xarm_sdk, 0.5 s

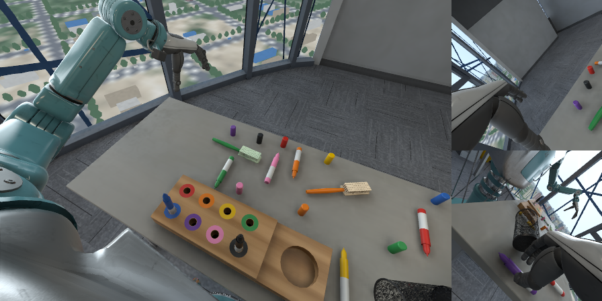R 426 -386 38, 13 14 -98, -11 99 12, 28, tips 15 25 125, 21 68 126, 4 69 125. L 559 410 220, 14 -3 -99, -98 17 -14, 96, tips 15 12 123, 21 -106 124, 4 -106 125. Base. Head 32 51. Camera 161 41 537, 53 34 -77, 54 -84 0
right.set_servo_cartesian([426.1, -386.0, 38.3, 172.9, 8.0, -174.7])
right.set_gripper_position(249)
right.move_thumb(15.3, 25.3, 124.6)
right.move_index(20.8, 68.0, 125.6)
right.move_middle(4.0, 68.7, 125.3)
left.set_servo_cartesian([559.4, 410.1, 220.2, -171.8, -0.1, -99.9])
left.set_gripper_position(850)
left.move_thumb(15.2, 12.0, 123.1)
left.move_index(21.2, -105.7, 124.2)
left.move_middle(4.1, -106.2, 125.3)
base.move(0.0, 0.0, 0.0)
head.move(32.4, 50.8)

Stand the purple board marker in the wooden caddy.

right.set_servo_cartesian([425.8, -386.1, 16.3, 173.1, 8.1, -174.9])
right.set_gripper_position(98)
right.move_thumb(15.4, 34.0, 124.6)
right.move_index(20.8, 58.7, 125.7)
right.move_middle(4.0, 59.6, 125.4)
left.set_servo_cartesian([559.4, 410.2, 220.1, -171.8, -0.1, -99.9])
